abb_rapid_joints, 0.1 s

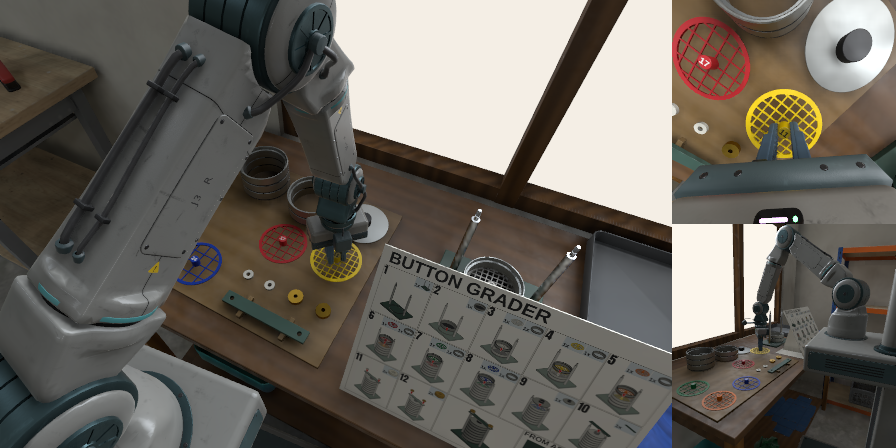R joints 18 49 5 113 -12 19 -41, 505 -111 57, 0 0 -100, 60 -80 0, 17. Torso joints 588. Base. Camera 59 -264 753, 59 21 -78, 35 -94 2
MoveAbsJ [18.0,48.8,4.9,112.8,-11.7,18.6,-40.9], vmax, fine, tool0;
g_MoveTo 16.7;
Set_torso [588.0];
Set_base [0.0,0.0,0.0];

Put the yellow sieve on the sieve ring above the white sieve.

MoveAbsJ [19.9,41.6,6.9,114.1,-11.0,24.8,-42.0], vmax, fine, tool0;
g_MoveTo 1.1;
Set_base [0.1,0.0,0.0];
